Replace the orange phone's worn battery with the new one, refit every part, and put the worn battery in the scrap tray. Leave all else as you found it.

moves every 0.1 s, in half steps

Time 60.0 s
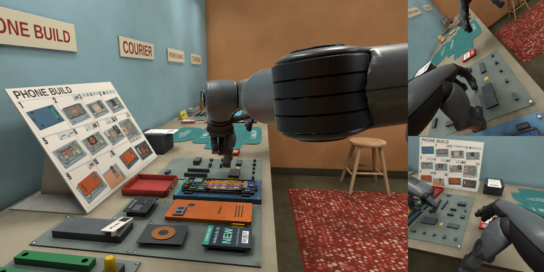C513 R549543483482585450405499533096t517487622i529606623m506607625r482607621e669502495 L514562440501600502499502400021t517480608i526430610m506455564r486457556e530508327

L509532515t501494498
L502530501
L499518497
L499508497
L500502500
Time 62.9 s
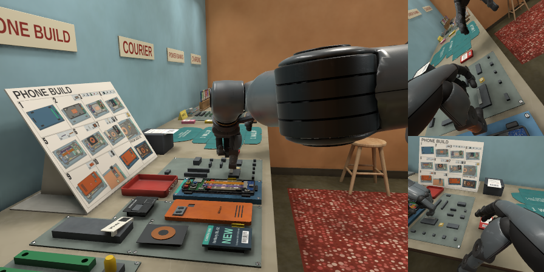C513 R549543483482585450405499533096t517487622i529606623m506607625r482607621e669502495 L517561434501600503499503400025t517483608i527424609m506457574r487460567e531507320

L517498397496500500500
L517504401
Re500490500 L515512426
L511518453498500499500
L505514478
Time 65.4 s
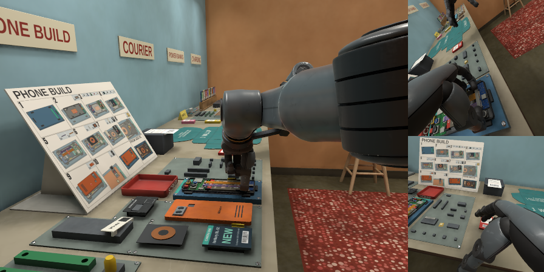C513 R549543483482585450405499533096t517487622i529606623m506607625r482607621e669502495 L521566411501600500499500400020t517480608i526429609m506456572r487460564e536505300

L500496500t502486496i499514494m500500497r500500497
L500492500m500500497r500500497
L500488500m500500497r500500497
L500482500
L500482500m500500497r500499497
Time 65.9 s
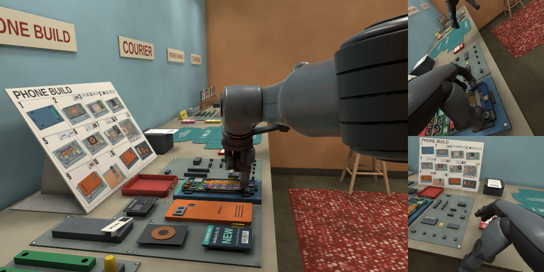C513 R549543483482585450405499533096t517487622i529606623m506607625r482607621e669502495 L521564411501600500499500400020t517480608i526429609m506456568r487460560e536505300

L500490500
Li499514494m500500497r500499498
hold
Lm500499498r500499499
L501498503t501488496i499513495
L499490517t501490497i499511496m500499499r500499499
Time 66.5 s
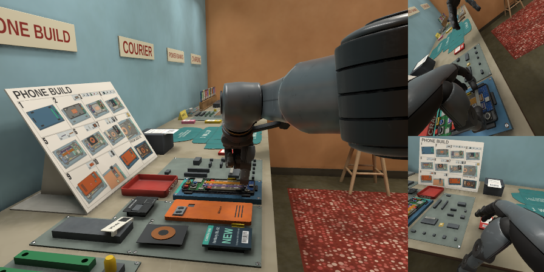C513 R549543483482585450405499533096t517487622i529606623m506607625r482607621e669502495 L521563412501600500499500400021t517480608i526429609m506455563r486458557e536504300

L497482538t501491497i499509496
L498484568500502500500t501492498i499508497
L496492594t501493498
L495502606t501494498i499507497
L496510602e485506598
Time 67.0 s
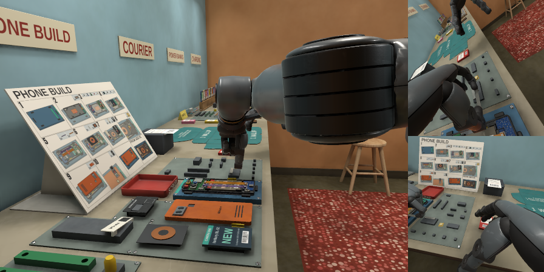C513 R549543483482585450405499533096t517487622i529606623m506607625r482607621e669502495 L520561433501600500498500400021t517480608i526429609m506455563r486457556e531506318

L498524573i500506497
L498536536t501495498
L498536510i500506498
L500524500
L498510499
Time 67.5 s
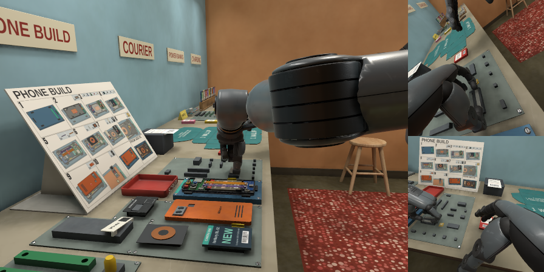C513 R549543483482585450405499533096t517487622i529606623m506607625r482607621e669503495 L519568441501600500498500400021t517480608i526429609m506455563r486457556e530509329

R500500500 L500504500
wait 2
Lt500497499i499505498
Lt500499500i500502500
Lt500501500i500499500
Lt500502500
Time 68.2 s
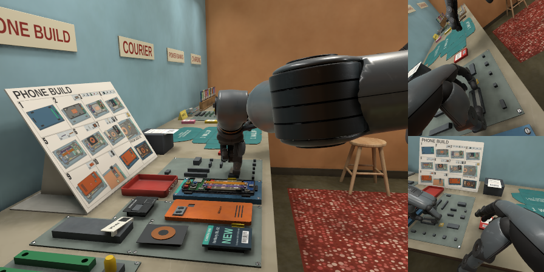C513 R549543483482585450405499533096t517487622i529606623m506607625r482607621e669503495 L519568441501600500498500400021t517480608i526429609m506455563r486457556e530509329

L500500500t500503500i500497500
Lt500503500i500497500
Li500497500m500501505r500501504
Lm500502507r500503506
L500500500m500501508r500502507
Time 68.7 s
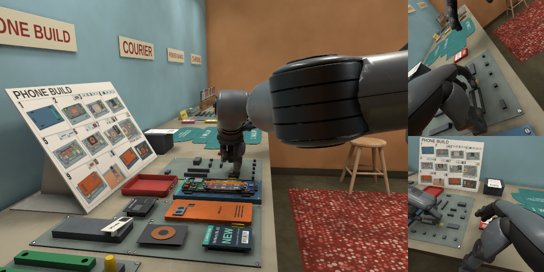C513 R549543483482585450405499533096t517487622i529606623m506607625r482607621e669503495 L519568441501600500498500400026t517483608i527425610m506457569r487459561e530509329

Lm500500506r500501506
Lm500499504r500500504
L500492500m500499503
L500484500m500500502r500500501
L500480500r500500501
